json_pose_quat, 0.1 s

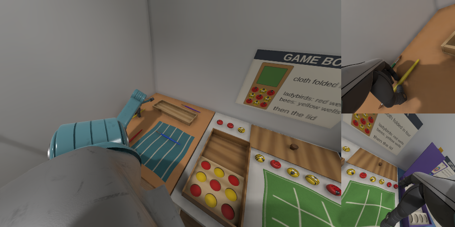R 571 -101 207, 0 0 -100, 100 0 0, 96, tips 15 -12 123, 21 106 124, 4 106 125. L 244 725 -1, 0 0 -100, 29 -96 0, 7, tips 17 -31 106, 18 -63 108, 6 -43 74. Base. Head 60 38. Camera 140 74 504, 39 68 -62, 86 -50 0
{"right": {"position": [0.571, -0.101, 0.207], "rotation": [0.001, -0.707, -0.708, -0.001], "gripper": 0.096, "thumb": [0.015, -0.012, 0.123], "index": [0.021, 0.106, 0.124], "middle": [0.004, 0.106, 0.125]}, "left": {"position": [0.244, 0.725, -0.001], "rotation": [0.002, 0.989, 0.146, -0.002], "gripper": 0.007, "thumb": [0.017, -0.031, 0.106], "index": [0.018, -0.063, 0.108], "middle": [0.006, -0.043, 0.074]}, "base": [0.000, 0.000, 0.000], "head": [1.044, 0.670]}

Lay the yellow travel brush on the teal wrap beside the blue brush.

{"left": {"position": [0.244, 0.725, -0.006], "rotation": [0.001, 0.989, 0.146, -0.001], "gripper": 0.004, "thumb": [0.018, -0.032, 0.106], "index": [0.019, -0.058, 0.108]}, "head": [1.042, 0.670]}
